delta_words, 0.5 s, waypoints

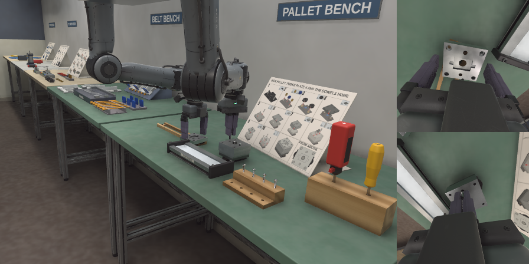R 127 311 1049, 0 100 0, 94 0 35, 7. L -3 366 1184, 0 100 0, -71 0 -71, 94. Base. Camera 408, 1 29 96, 100 -4 0

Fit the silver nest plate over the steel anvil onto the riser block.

R down 11 away 1 tipaway 0 close 7 L left 1 down 12 away 1 tipaway 0 close 40 B500500500
